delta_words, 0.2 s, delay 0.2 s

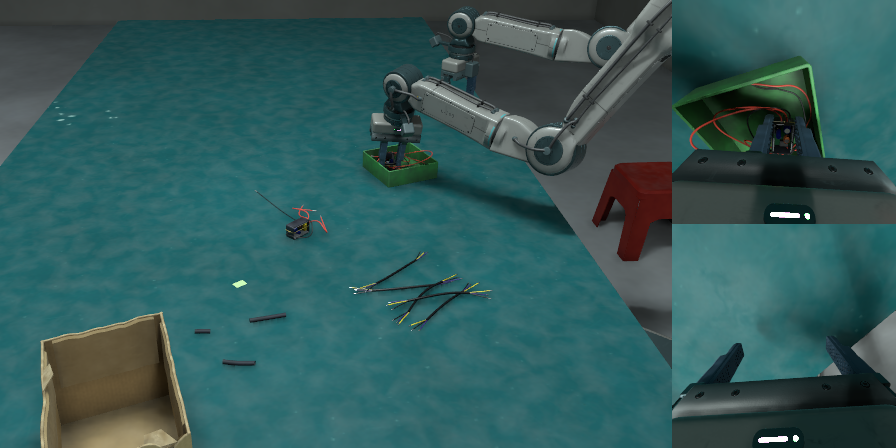R 327 706 1985, 0 100 0, 65 0 76, 110. L 132 750 1678, -9 98 16, -99 -8 -8, 27. Camera 773, 0 48 88, 100 -1 0

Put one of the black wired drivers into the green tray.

R right 0 tipaway 0 L left 18 down 1 away 14 tipnear 11 cw 42 tipright 1 close 27
